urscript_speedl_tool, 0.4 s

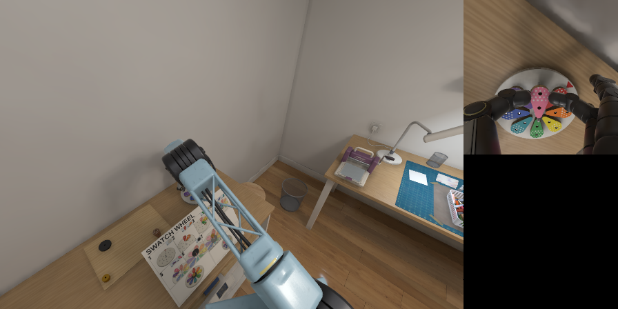R -293 901 814, 2 100 9, 23 -9 97, 27, tips 0 -28 158, 30 94 176, 0 23 160, -30 95 176. Base. Camera 1757, 0 63 78, 100 0 0

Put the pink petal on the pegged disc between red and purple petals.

speedl(in_tool([0.000, -0.003, 0.045, 0.00, 0.00, -0.01]), a=5)
rq_move(233)
set_thumb([0.000, 0.000, 0.000])
set_index([0.000, 0.000, 0.000])
set_middle([0.000, 0.000, 0.000])
set_ring([0.000, 0.000, 0.000])
set_base([0.000, 0.000, 0.000])
